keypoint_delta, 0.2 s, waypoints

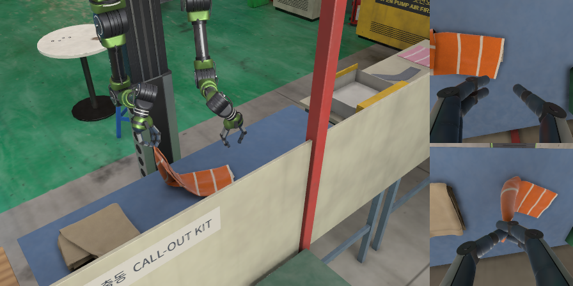R -315 1055 1410, 23 97 -7, 75 -13 65, 0, tips 0 2 141, 12 0 144, -12 14 145. L 41 1134 1523, 0 100 0, 95 0 30, 40, tips 0 29 146, 12 -28 146, -12 -28 147. Base. Camera 1367, -2 60 80, 100 4 0

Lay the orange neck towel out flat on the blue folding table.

R505501507501499501501499501t500522484i500481488m500480491 L500500500504500501495500498t500500500i500500500m500500500 B502494500
